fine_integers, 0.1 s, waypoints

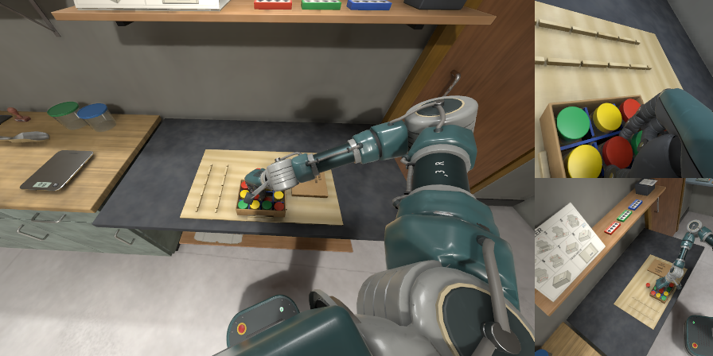R 470 -119 55, 0 0 -100, 93 37 0, 18, tips 15 24 125, 14 70 126, 7 44 69, -10 41 61, -22 40 55. Base. Head -21 52. Camera 123 -31 609, 57 -22 -79, -36 -93 0
47041,-11870,5511,17596,26000,17,1781,1478,2429,12470,1448,7050,12557,663,4372,6851,-981,4145,6063,-2170,4046,5476,0,0,0,-3669,9063

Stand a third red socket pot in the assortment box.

46997,-11880,5753,17543,26020,19,2684,1472,1638,12471,1452,7709,12569,657,4373,6928,-981,4145,6163,-2171,4046,5576,-29,-21,-8,-3629,9063
